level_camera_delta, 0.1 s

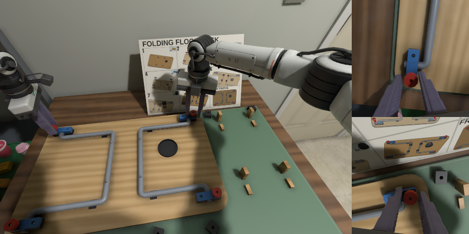R 69 477 456, -1 100 0, 98 1 -22, 33. L -450 476 380, -1 100 0, 38 1 -92, 33. Base. Camera 539, 0 74 67, 100 0 0

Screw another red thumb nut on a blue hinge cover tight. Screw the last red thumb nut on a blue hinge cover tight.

R500500500500450500500 L500500499500449500500 B500500500
